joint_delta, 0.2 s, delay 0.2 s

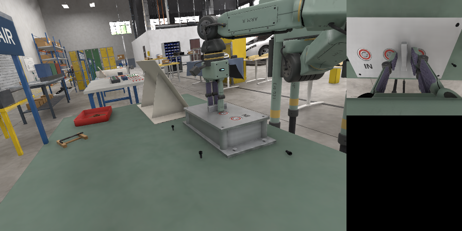R joints -43 111 72 125 63 93 -64, 553 -151 953, 1 2 -100, -37 -93 -2, 34. Torso joints 615. Base. Camera 1070 247 1139, -60 -74 -30, -75 65 -12

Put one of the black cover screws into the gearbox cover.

R490520477428475539530484 B500500500
